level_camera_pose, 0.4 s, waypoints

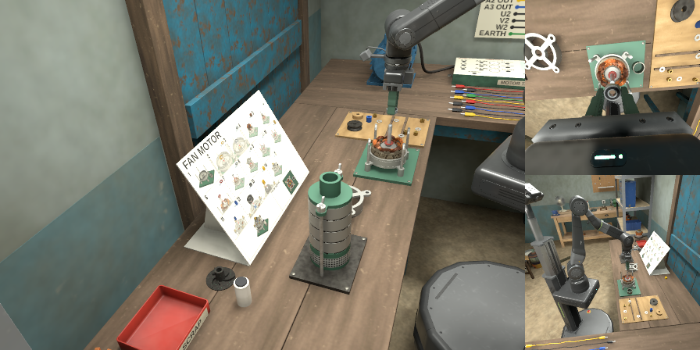R 327 523 1076, 0 100 0, 41 0 91, 31. Base. Camera 726, -5 56 83, 100 9 0
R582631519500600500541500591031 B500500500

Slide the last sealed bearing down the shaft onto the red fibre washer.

R582643519500600500541500591021
